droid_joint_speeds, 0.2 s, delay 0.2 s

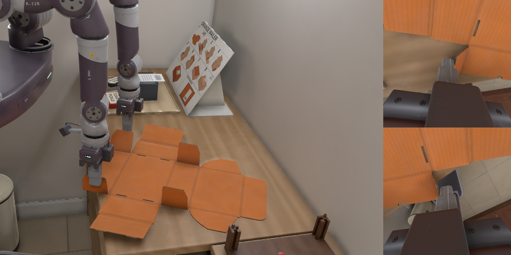R joints -9 30 42 107 -1 1 17, 338 -143 65, 0 0 -100, -12 -99 0, 0. L joints -8 35 36 103 -2 6 3, 371 147 64, 0 0 -100, -11 -99 0, 0. Torso joints 840. Base. Camera 574 -1072 788, 0 87 -49, 99 5 11

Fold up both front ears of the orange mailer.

[-0.39, 0.34, -0.04, -0.32, -0.02, 0.01, 0.41, 1.00, -0.40, 0.30, 0.01, -0.23, 0.02, -0.07, 0.39, 1.00, 0.001, 0.000, 0.000, 0.00]
